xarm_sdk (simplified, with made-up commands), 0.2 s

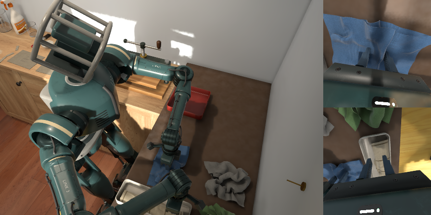R 476 -215 97, -1 0 -100, 1 -100 0, 31. L 391 -11 14, 1 0 -100, 2 100 0, 39. Base. Camera 529 -540 1017, -21 63 -75, 95 33 1
right.set_servo_cartesian([475.8, -214.8, 97.4, 179.8, 0.5, 0.7])
right.set_gripper_position(238)
left.set_servo_cartesian([391.0, -10.8, 14.0, 179.7, 0.7, 178.6])
left.set_gripper_position(298)
base.move(0.0, 0.0, 0.0)

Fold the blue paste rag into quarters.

right.set_servo_cartesian([476.2, -214.8, 97.2, 179.8, 0.5, 0.7])
left.set_servo_cartesian([390.8, -9.9, 11.0, 179.3, 0.5, 178.5])
left.set_gripper_position(322)
base.move(-0.2, 0.0, 0.0)
